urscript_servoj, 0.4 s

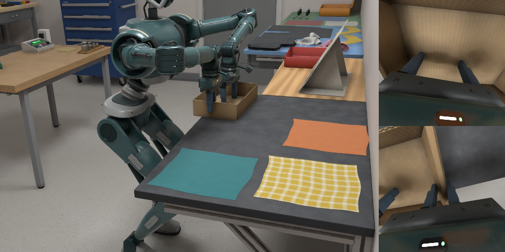R joints 100 43 -101 132 -87 82 -90, 314 -128 821, 0 0 -100, -3 -100 0, 23. L joints 101 26 -107 123 92 -74 84, 329 58 795, 1 0 -100, -19 -98 0, 85. Torso joints 256. Base. Camera 809 -1572 1358, -35 86 -37, 93 36 -4
servoj([1.7511, 0.7447, -1.7660, 2.3058, -1.5153, 1.4275, -1.5644]) # right
rq_move(202) # right
servoj([1.7713, 0.4564, -1.8676, 2.1423, 1.6059, -1.2995, 1.4641]) # left
rq_move(58) # left
set_torso([0.256])
set_base([0.000, 0.000, 0.0000])

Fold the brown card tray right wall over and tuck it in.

servoj([1.7239, 0.7489, -1.7857, 2.3057, -1.5548, 1.4073, -1.5651]) # right
rq_move(188) # right
servoj([1.7615, 0.4546, -1.8768, 2.1432, 1.5998, -1.2935, 1.4633]) # left
set_base([0.000, 0.000, -0.0001])
